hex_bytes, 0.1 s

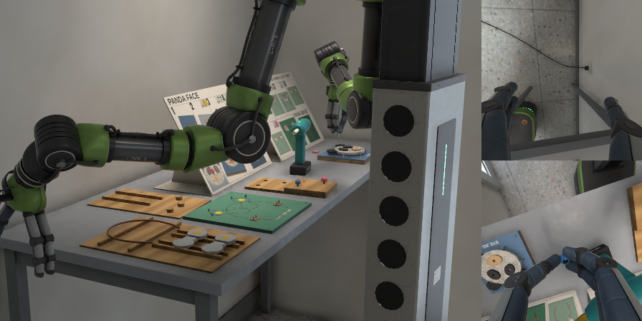R 310 360 2014, -1 100 -7, -64 -6 -77, 3, tips 0 -10 145, 12 10 145, -12 12 146. L -405 428 1102, -17 99 -3, -81 -12 57, 126, tips 0 75 145, 12 -74 147, -12 -74 147. Base. Camera 495, 0 23 97, 100 0 0

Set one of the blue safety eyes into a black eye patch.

7936EC82A7F27EC7B6FFF800800800800800800800800800800800800800800800000800800800800800800800800800800800800
